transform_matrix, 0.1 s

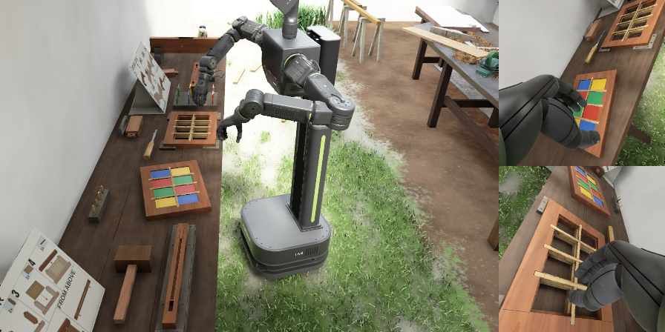R 380 -287 110, 1 -3 -100, 59 81 -2, 20, tips 13 24 104, 18 56 106, 3 57 105, -11 57 102, -23 59 92. L 397 357 268, 0 0 -100, -70 72 0, 39, tips 13 -14 105, 17 -65 106, 3 -65 105, -11 -66 102, -23 -68 92. Base. Camera 747 1710 1076, -25 -79 -55, -96 28 2
right matrix: -0.805 0.592 0.014 0.380 0.592 0.805 -0.035 -0.287 -0.032 -0.020 -0.999 0.110; gripper: 0.020; thumb: 0.013 0.024 0.104; index: 0.018 0.056 0.106; middle: 0.003 0.057 0.105; ring: -0.011 0.057 0.102; little: -0.023 0.059 0.092
left matrix: -0.717 -0.697 0.001 0.397 -0.697 0.717 -0.004 0.357 0.002 -0.003 -1.000 0.268; gripper: 0.039; thumb: 0.013 -0.014 0.105; index: 0.017 -0.065 0.106; middle: 0.003 -0.065 0.105; ring: -0.011 -0.066 0.102; little: -0.023 -0.068 0.092
base: 0.000 0.000 0.000

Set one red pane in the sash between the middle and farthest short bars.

right matrix: -0.540 0.842 0.007 0.354 0.842 0.540 -0.019 -0.337 -0.019 -0.005 -1.000 0.116; gripper: 0.021; thumb: 0.013 0.023 0.105; little: -0.023 0.058 0.092
left thumb: 0.013 -0.013 0.105; ring: -0.010 -0.066 0.102
